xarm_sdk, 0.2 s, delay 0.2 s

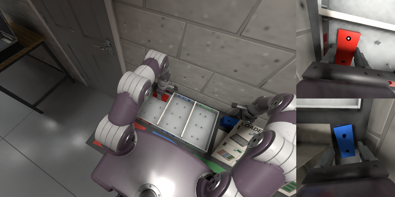R 530 -314 90, 0 1 -100, 98 19 0, 74. L 507 196 34, 1 0 -100, -100 0 -1, 54. Base. Camera 2 32 876, 44 24 -86, 48 -88 0
right.set_servo_cartesian([530.3, -314.4, 89.9, 179.9, -0.4, 101.1])
right.set_gripper_position(667)
left.set_servo_cartesian([506.7, 196.0, 33.9, -179.7, 0.2, -90.1])
left.set_gripper_position(484)
base.move(0.0, 0.0, 0.0)

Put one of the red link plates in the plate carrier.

right.set_servo_cartesian([530.9, -314.4, 89.8, 179.9, -0.4, 101.2])
left.set_servo_cartesian([507.8, 195.7, 34.5, -179.8, 0.2, -90.1])
left.set_gripper_position(394)
base.move(0.2, 0.0, 0.0)
